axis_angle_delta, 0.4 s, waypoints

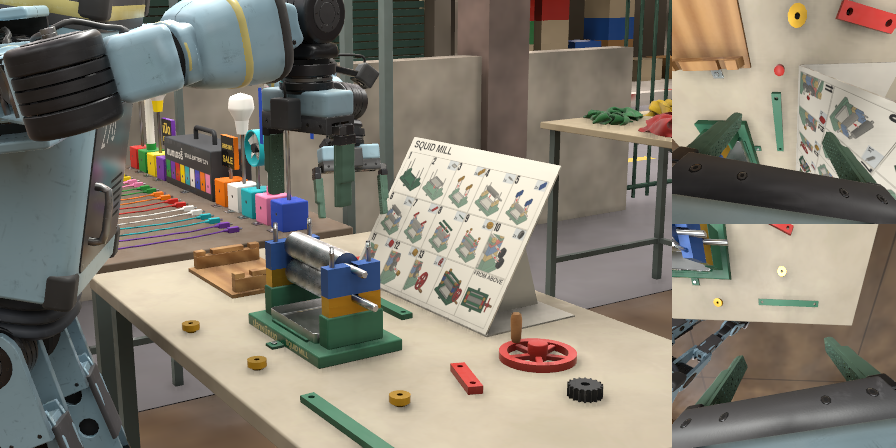R 397 -357 315, -1 0 -100, 70 -71 0, 106. L 466 295 146, 6 -27 -96, 97 24 -1, 110. Base. Camera 421 -1522 544, 1 97 -23, 100 -1 -2

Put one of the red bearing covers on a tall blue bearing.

right position: 0.0 0.0 0.0
left position: -2.5 8.4 -1.5; rotation: 0.60 0.76 -0.26 0.3
base: 0.0 0.0 0.0
